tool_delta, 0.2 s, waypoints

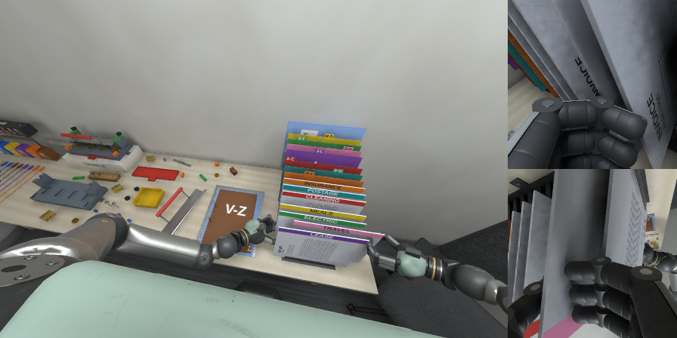R 386 620 172, -74 45 50, -57 -1 -82, 12, tips 0 -42 145, 23 -13 126, 0 -13 127, -23 -13 125. L 90 697 291, 80 31 51, 41 33 -85, 52, tips 0 91 134, 23 22 98, 0 22 98, -23 22 98. Base. Head 10 50. Camera 797, 0 77 64, 100 0 0

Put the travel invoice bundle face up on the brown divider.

R500500500500499501498t500505500i500500500m500500500r500500502 L499502499499500500495t500493506i500500501m500500500r500500500 B500500500 E499499
